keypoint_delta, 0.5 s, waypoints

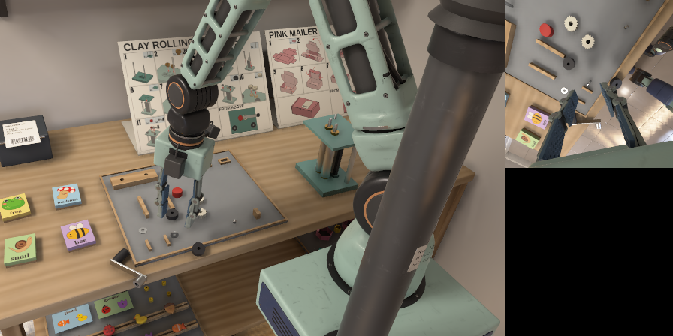R -100 615 703, -10 99 3, 95 11 -30, 49. Base. Camera 698, 5 57 82, 100 -9 0

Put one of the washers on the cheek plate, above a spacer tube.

R512530507497495455453499511 B500500500
